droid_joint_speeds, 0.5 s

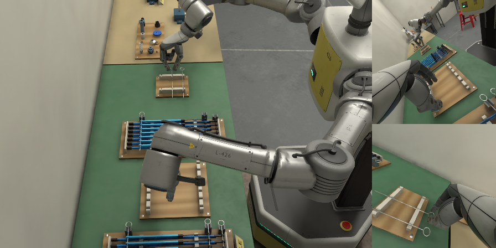R joints 52 64 -38 109 -120 74 -122, 626 -216 25, 1 20 -98, 100 -7 0, 1, tips 17 38 134, 17 62 136, 7 47 80, -11 43 71. L joints 84 77 -72 74 137 -88 -75, 633 424 126, 0 -1 -100, 5 100 -1, 49, tips 13 -18 134, 25 -84 136, 7 -84 136, -11 -44 71. Torso joints 503. Base. Camera 622 1062 1002, -3 -70 -71, -100 4 0

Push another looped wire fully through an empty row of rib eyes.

[0.00, 0.01, 0.00, 0.01, 0.00, 0.00, 0.01, 1.00, 0.003, 0.009, 0.000, 0.002, -0.009, 0.001, 0.000, 0.000, 0.000, 0.000, 0.000, 0.000, 0.00, 0.00, 0.00, 0.00, 0.00, 0.00, 0.00, 0.52, 0.000, 0.000, 0.000, 0.000, 0.000, 0.000, 0.000, 0.000, 0.000, 0.000, 0.000, 0.000, 0.000, 0.000, 0.000, 0.000]
